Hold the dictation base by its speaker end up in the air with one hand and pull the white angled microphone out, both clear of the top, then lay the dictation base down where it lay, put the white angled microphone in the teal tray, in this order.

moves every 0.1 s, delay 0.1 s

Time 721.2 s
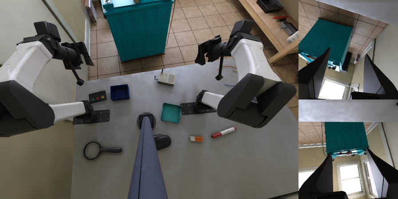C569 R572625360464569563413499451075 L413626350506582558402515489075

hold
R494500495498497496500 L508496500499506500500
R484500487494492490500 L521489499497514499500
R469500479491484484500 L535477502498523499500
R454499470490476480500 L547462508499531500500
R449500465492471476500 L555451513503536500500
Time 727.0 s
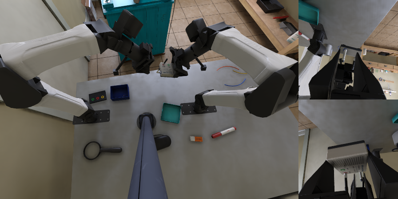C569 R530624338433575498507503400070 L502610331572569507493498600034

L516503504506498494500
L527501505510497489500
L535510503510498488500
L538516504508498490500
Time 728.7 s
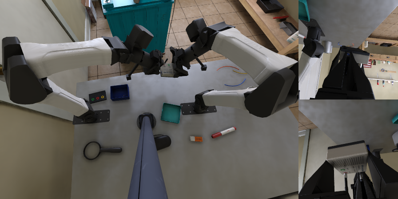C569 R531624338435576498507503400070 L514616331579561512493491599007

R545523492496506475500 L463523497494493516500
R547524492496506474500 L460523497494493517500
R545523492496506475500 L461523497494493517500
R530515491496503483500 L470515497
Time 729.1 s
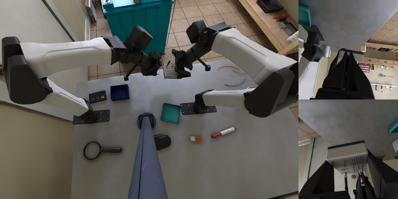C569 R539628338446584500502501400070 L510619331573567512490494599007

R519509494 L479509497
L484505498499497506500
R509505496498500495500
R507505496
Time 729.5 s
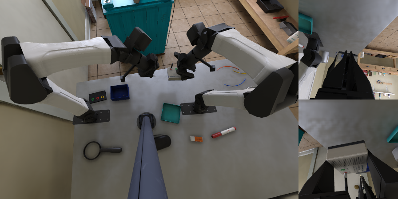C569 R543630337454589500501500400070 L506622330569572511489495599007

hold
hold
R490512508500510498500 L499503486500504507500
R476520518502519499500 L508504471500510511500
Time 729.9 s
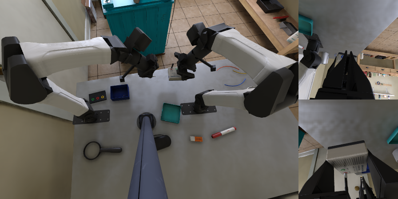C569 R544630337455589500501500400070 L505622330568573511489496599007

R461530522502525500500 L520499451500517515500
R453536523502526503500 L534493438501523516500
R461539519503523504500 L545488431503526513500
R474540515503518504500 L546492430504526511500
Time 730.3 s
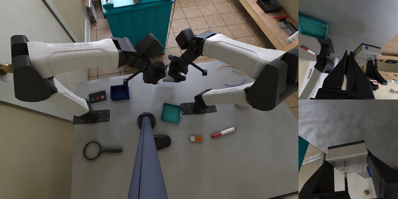C569 R535638338458591503487497401070 L514621316562578500506496600007

R487536510503513502500 L537515439504523510500
R494531507502508501500 L525540451504519510500
R496522507502505501500 L511558466504514511500
R495514507 L503563479504509510500
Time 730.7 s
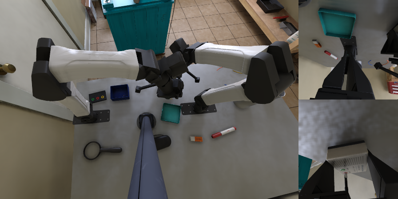C569 R532649338458591506476496403070 L526622296556582487530495595007

L498557488504506507500
R496507505502502501510 L496548494503504505500
L498533498
L502520500503502500500
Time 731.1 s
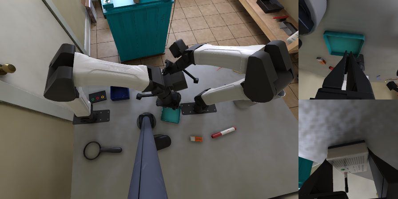C569 R531650339457590509474497403075 L524637291547587484536498593007

hold
hold
hold
hold
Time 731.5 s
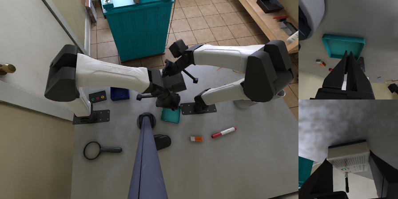C569 R531650340457590509474497403075 L524639291548587484536497593007

hold
R501497497500499500500 L509506497502499501500
R502489494499498500500 L517502493501498500500
R504483492 L528502489501498498500
R507478491498497501500 L537502488501498495500
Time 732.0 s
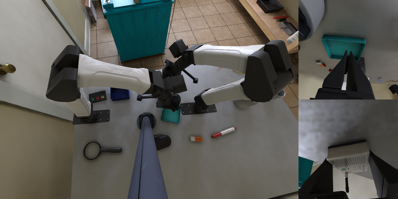C569 R531650339457590509474497403075 L525640290547587484536497593007

R507471493 L529511490501498497500
R508467495 L516523493501498499500
R510463495 L507528497501497501500
R511460495 L503526500501497502500
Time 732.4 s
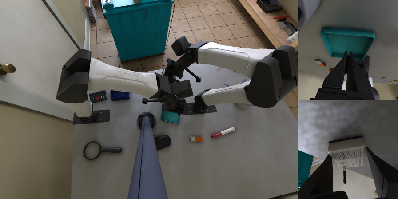C569 R534644338457590508475497403075 L531642287548586484537497593007

R510459497501499502500 L500524500
R508462499502499503500 L499521500501498502510
R506471499 L499518499501498502508
hold
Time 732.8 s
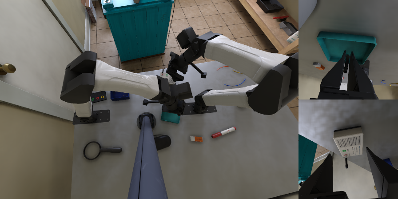C569 R536634339456589511474499403075 L532645287548586484536497593017

hold
R501492496 L499511499
L497500499501499502500
L494488500501499503515
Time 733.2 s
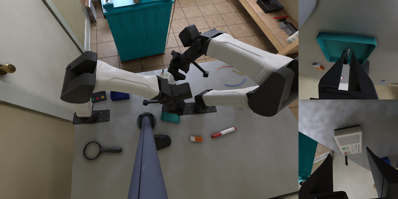C569 R537633338456589510475498403075 L532645287548586484535497593015

L490477501501500503500
L485466503500501503500
L485451504500502500500
L485439504499502498540
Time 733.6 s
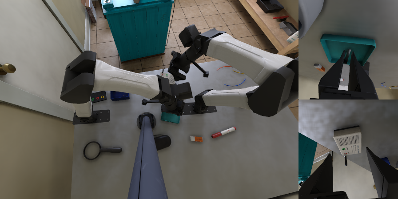C569 R537633338456589509475497403075 L529644287545588484535499593015

L489434504499502495540
L492438505499502494534
L493454504499501495500
hold
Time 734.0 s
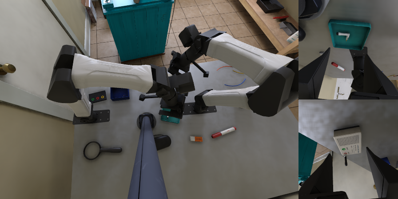C569 R537633338456589509475497403075 L528628288549586484536497593075

hold
L494488500499502500500
L497488500
hold
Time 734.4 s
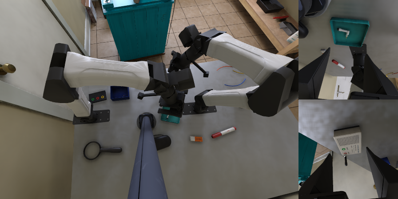C569 R537633338456589509475497403075 L526626289548586484535497593075

L499487500
hold
hold
hold
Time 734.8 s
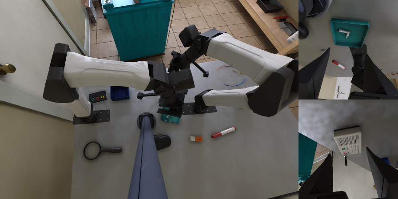C569 R537633338456589509475497403075 L526626289548586484536497593075

hold
hold
hold
hold
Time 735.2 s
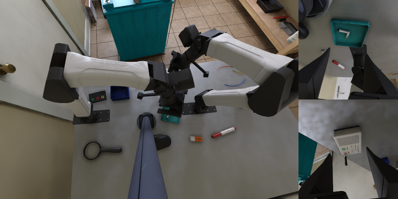C569 R537633338456589509475498403075 L526626289548586484536497593075

done
